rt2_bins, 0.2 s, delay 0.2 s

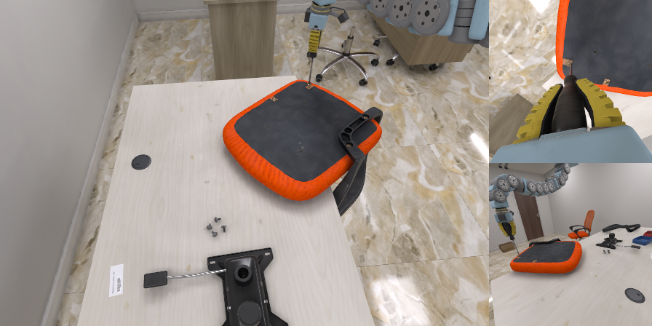R 797 -61 251, 0 0 -100, -69 72 0, 18. Base. Camera -20 592 854, 57 -25 -78, -43 -90 -2

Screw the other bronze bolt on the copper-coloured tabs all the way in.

0 128 128 128 128 128 217 245 128 128 128
